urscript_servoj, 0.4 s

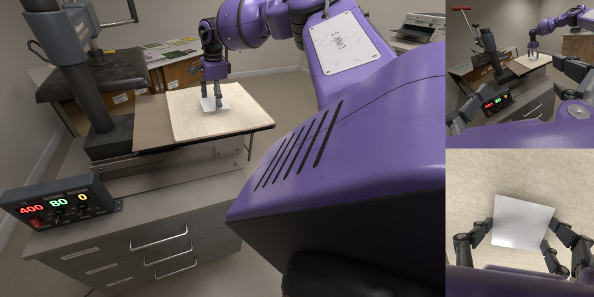R joints -30 114 38 64 -63 75 -62, 501 -663 942, 2 -2 -100, 70 -71 3, 107. L joints -16 105 49 134 10 23 -90, 451 71 1159, 27 -95 -14, -96 -28 6, 128. Torso joints 373. Camera 158 -75 1304, 34 -66 -67, -89 -46 0
servoj([-0.5287, 1.9915, 0.6662, 1.1177, -1.0978, 1.3031, -1.0896]) # right
rq_move(41) # right
servoj([-0.2840, 1.8326, 0.8521, 2.3440, 0.1735, 0.4020, -1.5684]) # left
rq_move(0) # left
set_torso([0.373])

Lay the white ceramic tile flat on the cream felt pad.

servoj([-0.6426, 2.0791, 0.6201, 1.0115, -0.9269, 1.2544, -1.1911]) # right
rq_move(64) # right
servoj([-0.2820, 1.8365, 0.8483, 2.3414, 0.1813, 0.4037, -1.5759]) # left
